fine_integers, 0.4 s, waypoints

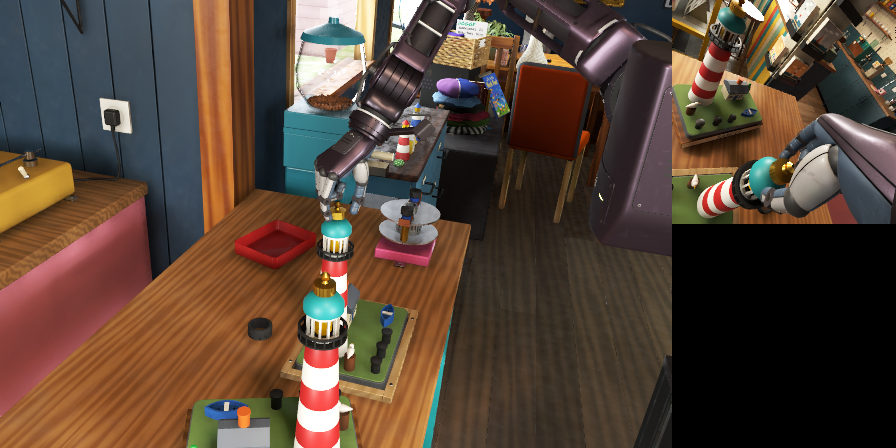R 461 -23 274, -1 -2 -100, 62 79 -2, 20, tips 13 17 104, 12 62 105, 5 36 62, -9 35 54, -18 33 49. Base. Camera 256 769 652, 23 -87 -44, -96 -28 5
46052,-2342,27449,-10276,-29660,268,1972,1276,1684,10406,1239,6193,10515,538,3639,6170,-868,3472,5411,-1829,3332,4911,0,0,0

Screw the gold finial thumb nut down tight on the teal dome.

46472,-2198,27693,-6230,-30890,75,1977,1257,1664,10405,1221,6148,10511,536,3649,6196,-869,3379,5526,-1764,3335,4962,14,0,-2
